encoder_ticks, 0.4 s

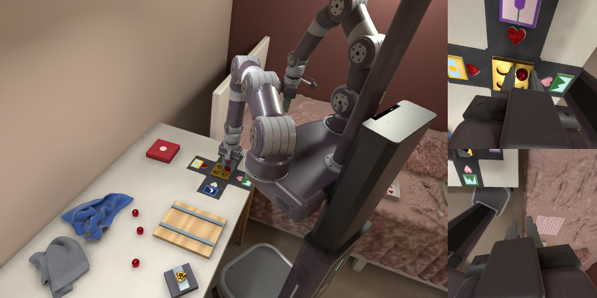R joints 10 3 38 113 0 26 -52, 346 -239 1035, 0 0 -100, 66 -75 0, 20. L joints -27 68 16 93 3 3 -36, 379 25 786, -1 0 -100, -87 -49 1, 30. Torso joints 812. Base. Camera -305 694 1676, 57 -52 -63, -62 -78 9
2161,2087,2484,3331,2050,2339,1460,20,1740,2816,2233,3107,2078,2086,1633,30,812,0,0,2048

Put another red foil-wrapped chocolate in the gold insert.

2160,2087,2484,3331,2049,2339,1461,20,1842,2685,2263,3225,2086,2069,1571,30,812,0,0,2048
